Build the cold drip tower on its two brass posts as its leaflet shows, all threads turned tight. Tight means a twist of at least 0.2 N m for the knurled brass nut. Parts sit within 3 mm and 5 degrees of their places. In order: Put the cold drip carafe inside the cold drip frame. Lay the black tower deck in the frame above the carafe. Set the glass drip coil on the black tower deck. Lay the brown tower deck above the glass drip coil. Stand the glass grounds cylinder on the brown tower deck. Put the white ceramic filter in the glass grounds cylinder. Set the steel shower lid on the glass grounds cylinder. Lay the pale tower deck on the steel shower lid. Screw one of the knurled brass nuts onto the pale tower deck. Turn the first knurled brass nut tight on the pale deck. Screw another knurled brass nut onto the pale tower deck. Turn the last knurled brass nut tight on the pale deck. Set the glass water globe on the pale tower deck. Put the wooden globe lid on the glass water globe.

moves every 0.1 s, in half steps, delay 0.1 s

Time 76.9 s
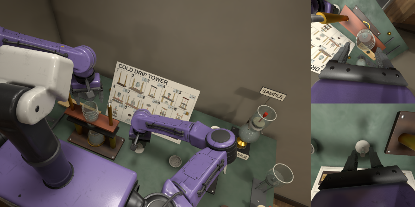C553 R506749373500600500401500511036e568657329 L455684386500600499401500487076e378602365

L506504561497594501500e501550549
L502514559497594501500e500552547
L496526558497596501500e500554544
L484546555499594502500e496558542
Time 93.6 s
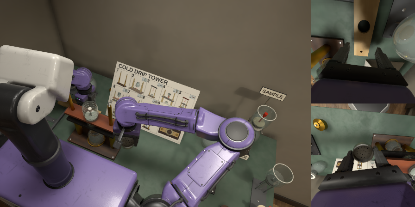C553 R491705355501600500401501511059e566630325 L439746422500600500544500590076e372652389

R390404517e410442535
R397410530e409452532
R409424553e411470533
R421438579e413486534
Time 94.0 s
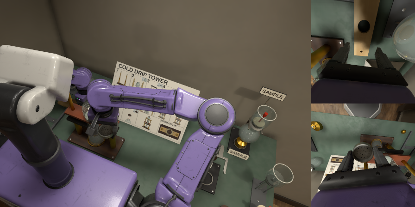C553 R471688357500600500400500509059e550619331 L439746422500600500544500590076e372652389

R436456597500502500500e417500535
R447472601502504501500e422510533
R462490584e440516527
R475502562e459518522
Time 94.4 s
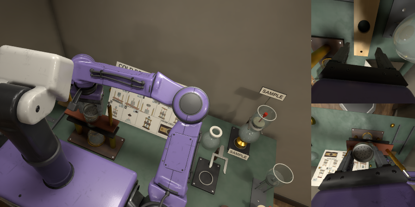C553 R458679372501600499401501510059e534618337 L439746422500600500544500590076e372653389

R488510537
R496514519
hold
R502506501
